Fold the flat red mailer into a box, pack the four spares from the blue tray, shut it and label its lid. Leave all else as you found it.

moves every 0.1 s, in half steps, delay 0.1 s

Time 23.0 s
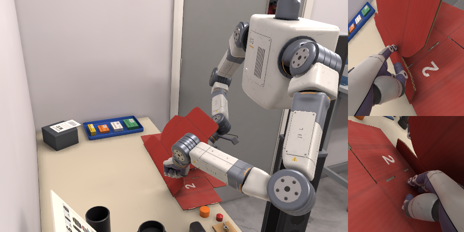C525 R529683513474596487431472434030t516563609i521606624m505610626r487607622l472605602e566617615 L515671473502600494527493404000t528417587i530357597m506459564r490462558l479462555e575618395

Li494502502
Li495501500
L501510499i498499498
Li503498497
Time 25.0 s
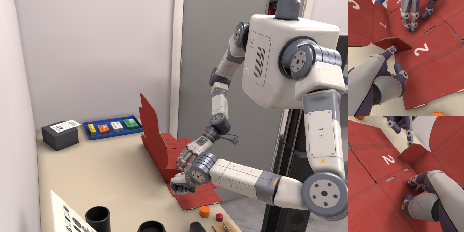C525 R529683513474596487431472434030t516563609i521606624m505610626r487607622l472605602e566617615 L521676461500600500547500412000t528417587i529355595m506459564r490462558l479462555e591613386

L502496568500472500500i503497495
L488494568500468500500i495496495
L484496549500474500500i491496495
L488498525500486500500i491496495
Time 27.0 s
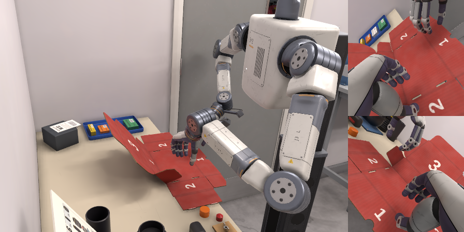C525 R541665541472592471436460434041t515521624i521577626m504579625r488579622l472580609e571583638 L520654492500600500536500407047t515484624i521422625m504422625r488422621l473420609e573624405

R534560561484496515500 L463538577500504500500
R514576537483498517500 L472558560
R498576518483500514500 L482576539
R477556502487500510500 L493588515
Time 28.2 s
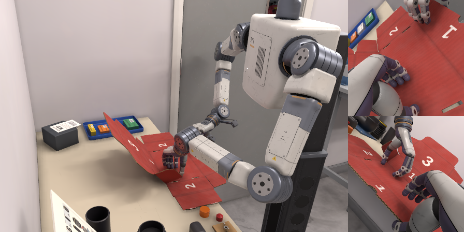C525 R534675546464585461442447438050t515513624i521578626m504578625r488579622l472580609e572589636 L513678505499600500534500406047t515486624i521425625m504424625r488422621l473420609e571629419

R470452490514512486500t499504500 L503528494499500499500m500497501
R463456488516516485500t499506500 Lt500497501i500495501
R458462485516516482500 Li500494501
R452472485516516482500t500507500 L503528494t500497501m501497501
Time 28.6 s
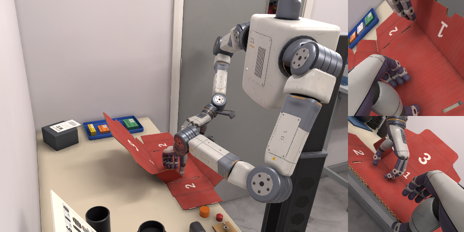C525 R529667545469591472433458439051t515512625i521578626m504578625r488579622l472580609e570583638 L513678505500600500534500406047t515485624i521425625m504423625r488422621l473420609e570630419

R448478484516518482500t500508500 Li500493501m501497501
R446486485513518485500t500510500 Lt500497500m500497501
R446494485509518489500t500511499 Lt500497500i500493501m500497501
R446502485504518493500t500512499 Li500492501
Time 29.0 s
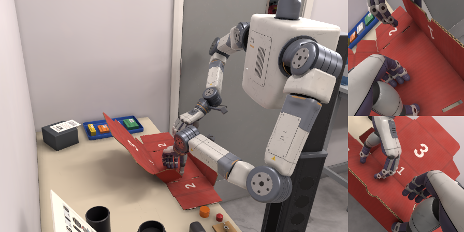C525 R520663542477596483422472444051t515512625i521578626m504578625r488579622l472580609e566585637 L513678505500600499535500406047t515485625i521424625m504422625r488422621l473420609e570630419

R446506485501518496500
R448514486501514499500t501511499 Lt500497500i501492501
R451520487t501511498
R463520491t501511498 Li501491501
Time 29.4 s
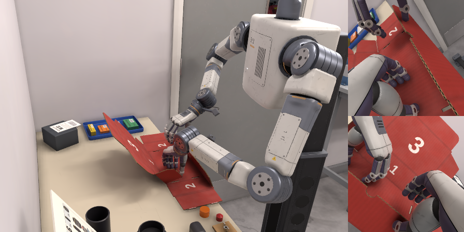C525 R512664539478597487417474451048t514514625i521578626m504578625r488579622l472580609e563592633 L513678505499600500534500406047t515484625i521424625m504422625r488422621l473420609e570630419

hold
Rt501508499
Rt501506500
R511496509500498500500 Li501490501
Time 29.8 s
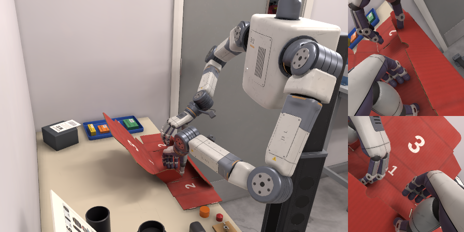C525 R509666538478597487417474451044t515519624i521578626m504578625r488579622l472580609e561595631 L513678505499600500535500406047t515484625i521424626m504422626r488422621l473420609e571630418

R535486516500494500500t501504500 Li501490500m499498500
R555486522500488500500
R562494526500484500500t500501500 Lt499498500
R556498535503488494500t500499500 Lm500499501
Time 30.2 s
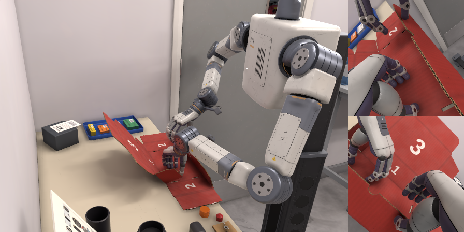C525 R517663541478597486419474447041t516522624i521578626m504578625r488579622l472580609e564590634 L513678505500600500534500406048t515484625i521421625m504421625r488422621l473420609e570630419

R542494543507498487500t500498500
R506478552510500482500t500497500 Lm500499501
R471462556513496479500t500496500 Lm500499501
R427464557513492482500t499496500 Li500495501
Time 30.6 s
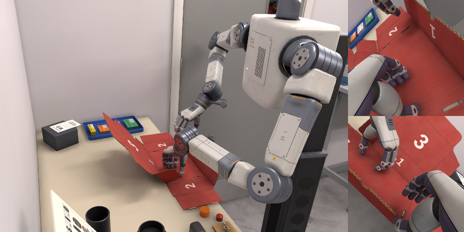C525 R522659551488599491420485442044t516519624i521578626m504578625r488579622l472580609e564574640 L513678505499600500535500406049t515485624i522419625m504422625r488422621l473420609e570630419

R399480556512490486500 Lm500499501
R379496556509490489500 Li500496501
R373500556506490492500 Li500496500
R373502553504490490500 Lt499497500i499497500m500499500
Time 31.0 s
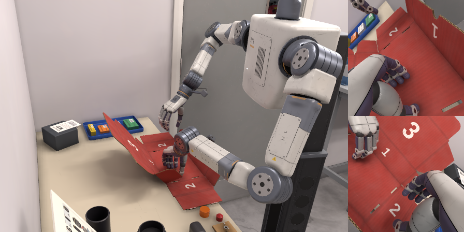C525 R505656560495600498422495437047t515516624i521578626m504578625r488579622l472580609e560568641 L513678505499600500534501406049t515485624i521420626m504422626r488422621l473420609e571630419

R378504552506492492500
R413502537503494494500 Li499498500
R457502516 Lt500496499i500498500
hold
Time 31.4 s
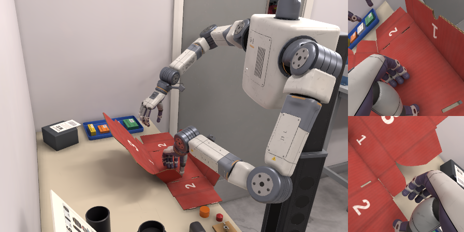C525 R485656569500600500426500433047t515516624i521578626m504578625r488579622l472580609e553571638 L513678506500600500534500406050t515485624i521420625m504422625r488422621l473420609e571630419

Lt500497500
Lt501494500i500502500m500501500
Lt501490500i500505500m500502500
Lt501486499i500507500m500504500
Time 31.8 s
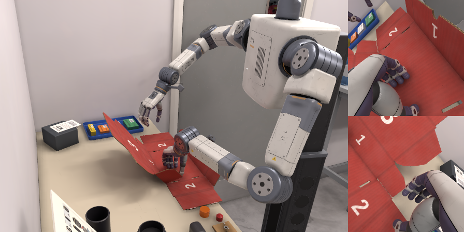C525 R485656569499600500426499433047t515516624i521578626m504578625r488579622l472580609e553571638 L513678506499600500534500406050t515486624i521420625m504423625r488422621l473420609e571630419

R496504501
R496506501 Lt501487499m500502500
Lt501492500i500506500m500499500
R496504501 Lt501496500i500505500
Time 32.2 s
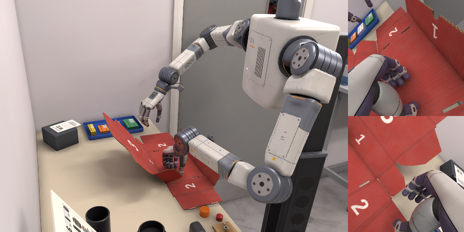C525 R485657569499600500426499433047t515516624i521578626m504578625r488579622l472580609e553571638 L513678506499600500534501406043t515481624i521421625m504426625r488422621l473420609e570630419

Lt500499500i500504500m500498500
Lt501500500i500503500
Lt500501500i500502500
Lm500499500
Re510518499 Lt500501501
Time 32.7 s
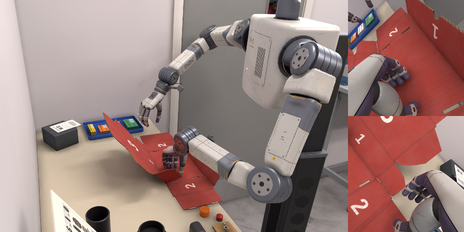C525 R485657569500600500426499433047t515516624i521578626m504578625r488579622l472580609e553571638 L513678506499600501534501406044t515481623i521422625m504424625r488422621l473420609e571630419

Re516526499 Li500501500
Re520532497 Lt500502501
Re520530497
Re520534495
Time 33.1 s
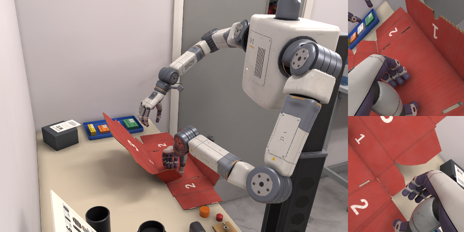C525 R485657569500600500426499433047t515516624i521578626m504578625r488579622l472580609e556575638 L513678506499600500534500406044t515481624i521422625m504423625r488422621l473420609e570630419

Re524540493
Re527546491
Re530552488
Re533558482
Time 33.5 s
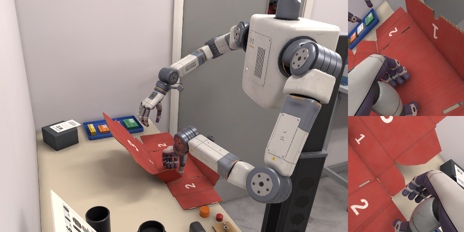C525 R485657569500600500426499433047t515516624i521578626m504578625r488579622l472580609e560582637 L513678506499600500534500406044t515481624i521422625m504423625r488422621l473420609e570630419

Re534566475
Re536572468
Re537578461
Re536584451
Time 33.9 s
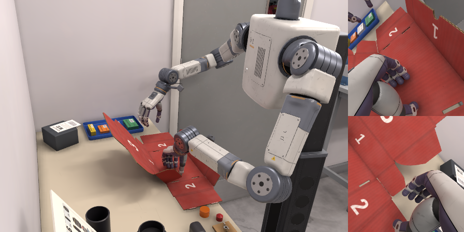C525 R485657569500600499426499433047t515516624i521578626m504578625r488579622l472580609e567594633 L513678506499600500534500406044t515481624i521422625m504423625r488422621l473420609e570630419

Re533584443
Re529584435
Re525580428
Re520578420
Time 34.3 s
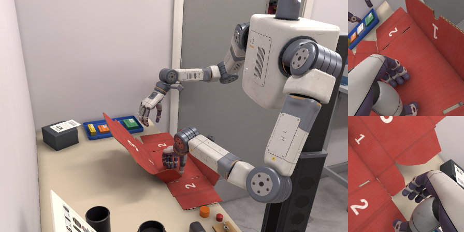C525 R485657569500600499426499433047t515516624i521578626m504578625r488579622l472580609e576614619 L513678506499600500534500406044t515481624i521422625m504423625r488422621l473420609e570630419

Re514572414
R496502499501500499500e508568408
Re501562404
Re497554405
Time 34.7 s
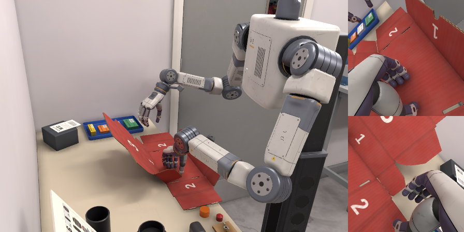C525 R485657569500600500426500433047t515516624i521578626m504578625r488579622l472580609e578628602 L513678506499600500534500406044t515481624i521422625m504423625r488422621l473420609e570630419

R499502499e497534436
Re498514472
hold
hold
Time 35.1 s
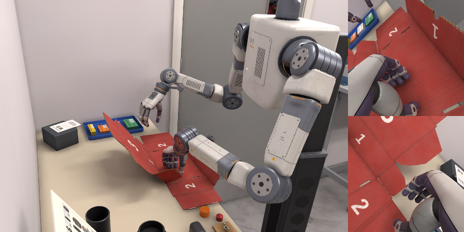C525 R485657569500600500426500433047t515516624i521578626m504578625r488579622l472580609e578632594 L513678506500600500534500406044t515481624i521422625m504423625r488422621l473420609e570630419

hold
R455516496494494506500
R412532493490490510500
R388542486489486511500
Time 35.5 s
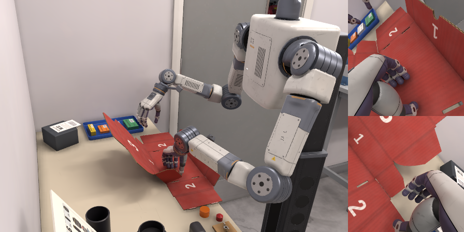C525 R478659568497600497428495431047t515516624i521578626m504578625r488579622l472580609e572632593 L513678506499600500534500406044t515481624i521421625m504423625r488422621l473420609e570630419

R399542476491486508500e418498473
R431544464494488506500
R465550456499492504500
R498556455
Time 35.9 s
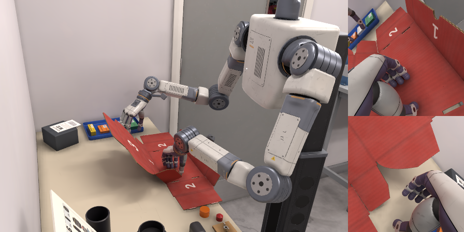C525 R464666563494599492434490426047t515516624i521578626m504578625r488579622l472580609e561632589 L513678506500600500534500406044t515481624i521422625m504423625r488422621l473420609e570630419

R516552462500500500500
R534534486503506497500
R549512511504512496500
R556494523506514494500
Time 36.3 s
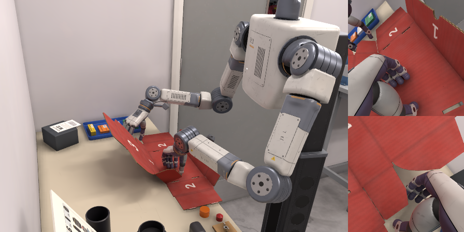C525 R468674558494600493432491427047t515516624i521578626m504578625r488579622l472580609e564634585 L513678506500600500534500406044t515481624i521422625m504423625r488422621l473420609e570630419

R559490521506516494500
R562488512506516494500e564506497
R564488502504516493500i501499500
R560486487504518493500
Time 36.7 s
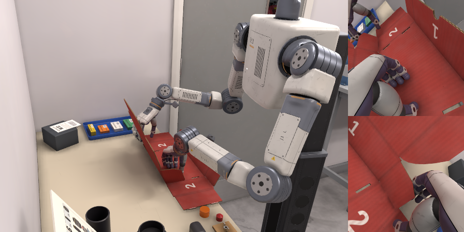C525 R480672562497600498425496434047t515516624i520578626m504578625r488579622l472580609e576635586 L513678506500600500534500406044t515481624i521422625m504423625r488422621l473420609e570630419

R553488471503520494500
R547490460503522497500
R543490453503524497500e548500481
R532490444501524499500i501499500e534496498
